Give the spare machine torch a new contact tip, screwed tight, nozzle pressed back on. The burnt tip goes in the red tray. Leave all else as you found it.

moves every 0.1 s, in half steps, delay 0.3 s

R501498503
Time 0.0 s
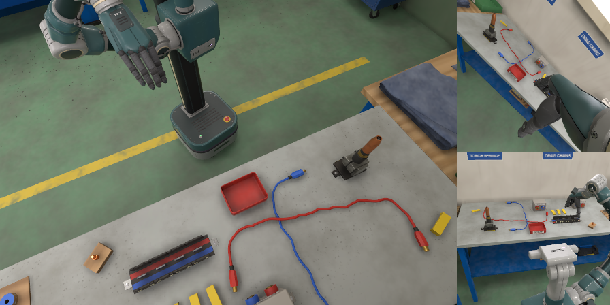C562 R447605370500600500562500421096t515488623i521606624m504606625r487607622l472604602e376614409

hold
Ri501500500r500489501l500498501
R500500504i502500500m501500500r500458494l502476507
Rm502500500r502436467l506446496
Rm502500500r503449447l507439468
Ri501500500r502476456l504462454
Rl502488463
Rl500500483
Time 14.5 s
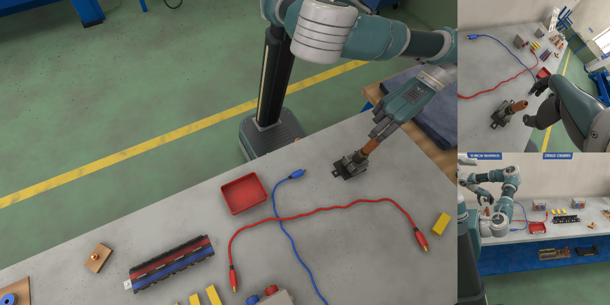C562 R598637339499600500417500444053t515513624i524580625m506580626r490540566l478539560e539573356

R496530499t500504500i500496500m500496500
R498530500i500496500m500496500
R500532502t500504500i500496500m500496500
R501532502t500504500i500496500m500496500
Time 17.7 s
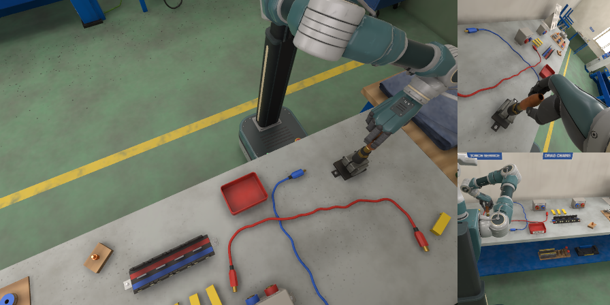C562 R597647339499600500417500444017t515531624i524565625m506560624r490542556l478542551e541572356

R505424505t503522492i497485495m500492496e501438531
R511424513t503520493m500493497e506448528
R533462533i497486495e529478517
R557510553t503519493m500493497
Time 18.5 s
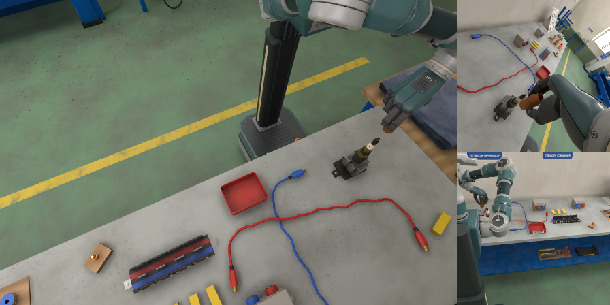C562 R605635346499600500418500443017t515531624i524565625m506560624r490543556l478542550e547562363

R550576549
R531588532e545574490
R513598515e521596474
R503600505500500498500e510600474
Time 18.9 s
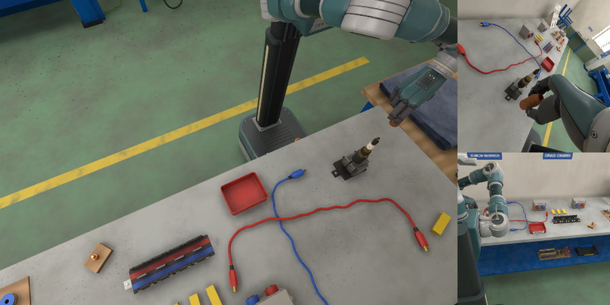C562 R619648359499600500417499444017t515530624i524565625m506560625r490543556l478542550e564569365

R500600502e505602479
R501596502e505596487
R501578504e502578492
R501556504e501558494
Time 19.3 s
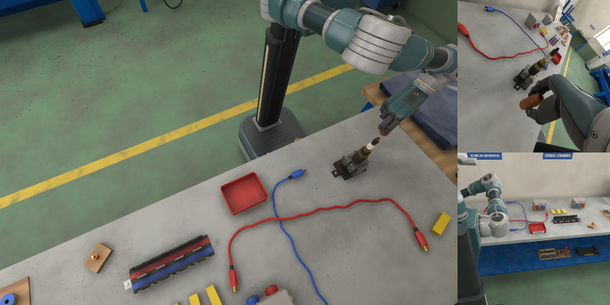C562 R622669361499600500417499444017t515530624i524565625m506560625r490543556l478542550e571586361

R500538502
R500528502
hold
R500502502
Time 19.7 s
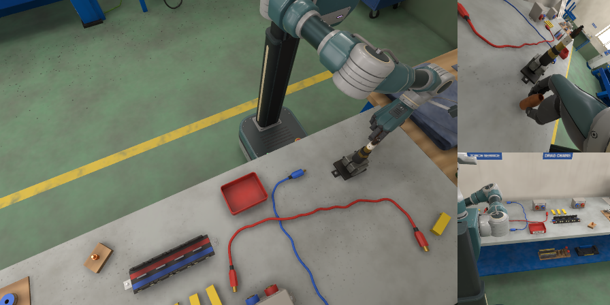C562 R622685361499600500417499444017t515530624i524565625m506560625r490543556l478542550e572603359

hold
R500502502
Rt502513496i498490497m500496498
Rt501505499i499497499m500499499
Rt500499500i500501500m500501500
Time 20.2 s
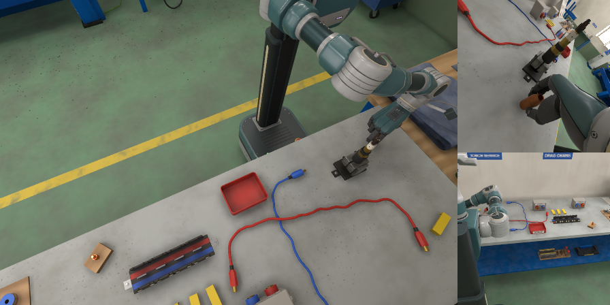C562 R622687361499600500417499444017t515530624i524565625m506560625r490543556l478542550e572606360

Rt500499500i500502500m500502501
Rt500499500i500502500m500503501
Rt500498500i500502500m500503500
Rt500495500i500505500m500507500r500499501l500499501
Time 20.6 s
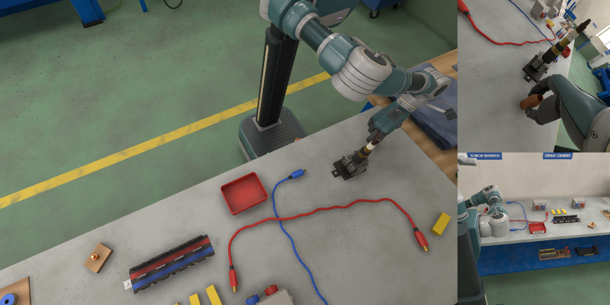C562 R622687361499600500417499444020t515528624i524566625m506560624r490543556l478542550e572606360

Rt500489500i500510500m500513500r500499502l501497503
Rt500488500i500511500m500515501r500498506l500499504
Rr500499504l501499506
Rm500505500l501499505
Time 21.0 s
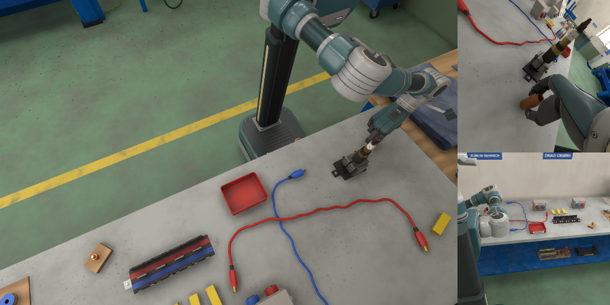C562 R622687361499600500417499444029t515525624i524570625m506566625r490542556l478541551e572606360

Rr500498503l500500503
Rr500498503l500500502
Rr500499503l500500502
Rr500500502
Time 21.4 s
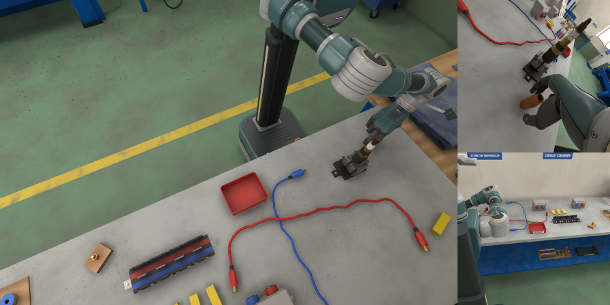C562 R622687361499600500417499444050t515514624i524579625m506579625r490541561l479539557e572606360

hold
Rr500501501
R500498502r500501501
R500492502
R500466502
R500440502
R500430502
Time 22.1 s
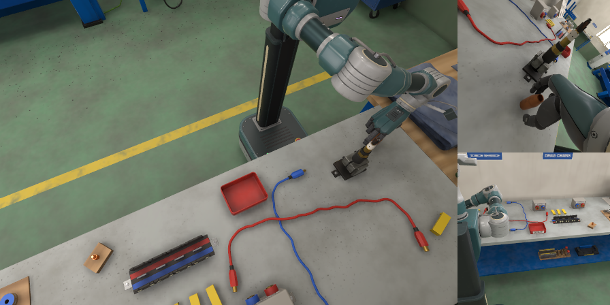C562 R622687361499600500417499444051t515514624i524580625m506579625r490540565l478539559e572606360

R500438502e497444503
R500464502e504454507
R501486504
hold
